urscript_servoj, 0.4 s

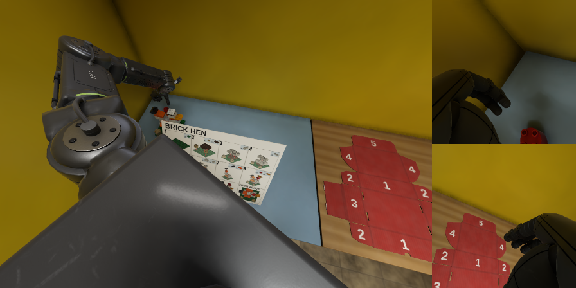R joints -3 115 17 120 -85 58 -139, 462 -331 1290, 0 0 -100, 100 0 0, 81, tips 13 -10 103, 18 89 104, 3 90 105, -11 90 102, -24 88 86. L joints 78 78 -122 77 54 -58 122, 370 642 918, 0 -1 -100, 11 -99 1, 48, tips 12 -9 105, 20 -70 105, 5 -70 105, -9 -34 55, -18 -33 50. Torso joints 867. Base. Head 40 61. Camera 103 43 1519, 36 31 -88, 65 -76 0
servoj([-0.0555, 2.0046, 0.2892, 2.0887, -1.4862, 1.0178, -2.4347]) # right
rq_move(0) # right
set_thumb([0.013, -0.010, 0.103]) # right
set_index([0.018, 0.089, 0.104]) # right
set_middle([0.003, 0.090, 0.105]) # right
set_ring([-0.011, 0.090, 0.102]) # right
set_little([-0.024, 0.088, 0.086]) # right
servoj([1.3561, 1.3589, -2.1270, 1.3515, 0.9462, -1.0160, 2.1224]) # left
rq_move(104) # left
set_thumb([0.012, -0.009, 0.105]) # left
set_index([0.020, -0.070, 0.105]) # left
set_middle([0.005, -0.070, 0.105]) # left
set_ring([-0.009, -0.034, 0.055]) # left
set_little([-0.018, -0.033, 0.050]) # left
set_torso([0.867])
set_base([0.000, 0.000, 0.0000])
set_head([0.7054, 1.0695])

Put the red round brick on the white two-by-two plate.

servoj([-0.0544, 2.0040, 0.2887, 2.0895, -1.4862, 1.0186, -2.4345]) # right
servoj([1.3149, 1.2969, -2.1573, 1.2712, 1.0091, -1.0068, 2.2038]) # left
rq_move(103) # left
set_index([0.020, -0.069, 0.105]) # left
set_ring([-0.009, -0.033, 0.055]) # left
set_head([0.7038, 1.0693])
